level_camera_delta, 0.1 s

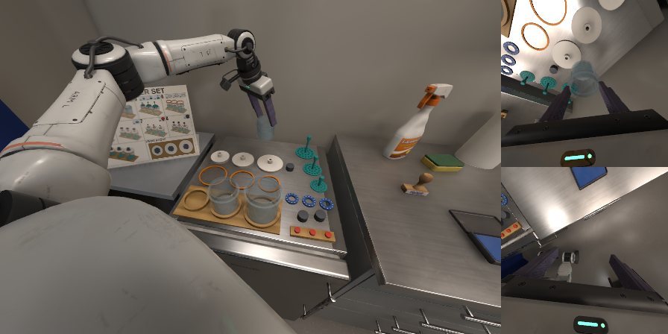R 442 234 -25, 0 100 0, 69 0 -72, 128. L 61 289 599, 33 91 24, -58 -1 82, 71. Base. Head 40 42. Camera 479, 0 67 74, 100 0 0

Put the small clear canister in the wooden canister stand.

R500500500500500500500 L465487465499512500490 B500500500 E499500
